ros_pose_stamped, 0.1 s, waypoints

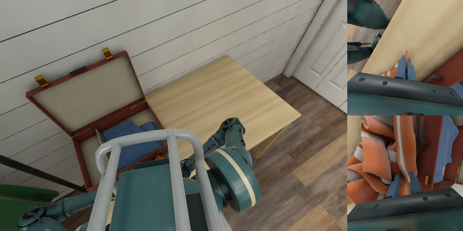R 319 -62 52, 60 25 -76, 71 29 65, 26. L 240 130 77, 1 1 -100, 89 46 1, 3. Base. Camera -13 -44 1006, 51 -18 -84, -46 -88 -9
right_pose: {position: {x: 0.3195, y: -0.0617, z: 0.0518}, orientation: {x: 0.523, y: 0.780, z: 0.288, w: 0.189}}
right_gripper: {position: 0.0260}
left_pose: {position: {x: 0.2400, y: 0.1302, z: 0.0768}, orientation: {x: -0.520, y: -0.854, z: -0.006, w: 0.000}}
left_gripper: {position: 0.0029}
base: {forward: 0.0000, left: 0.0000, turn_left: 0.000}

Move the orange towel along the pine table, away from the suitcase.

right_pose: {position: {x: 0.3194, y: -0.0617, z: 0.0518}, orientation: {x: 0.522, y: 0.781, z: 0.287, w: 0.187}}
right_gripper: {position: 0.0227}
left_pose: {position: {x: 0.2392, y: 0.1305, z: 0.0778}, orientation: {x: -0.519, y: -0.855, z: -0.006, w: 0.000}}
left_gripper: {position: 0.0015}
base: {forward: -0.0001, left: 0.0002, turn_left: 0.000}
